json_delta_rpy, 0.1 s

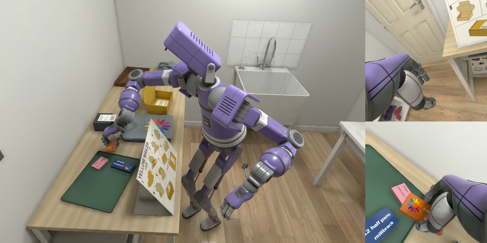R 498 -291 914, 0 0 -100, 79 -62 0, 42, tips 15 15 124, 21 72 125, 4 72 125, -12 72 122. L 251 401 923, 8 0 -100, -99 9 -8, 41, tips 15 -19 124, 21 -75 125, 4 -75 125, -12 -75 122. Base. Camera 751 698 1796, -49 -63 -60, -80 59 3

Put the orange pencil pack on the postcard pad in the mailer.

{"right": {"grip": 0.29}, "base": {"forward": -15.6, "left": -1.6, "turn_left": -3.3}}
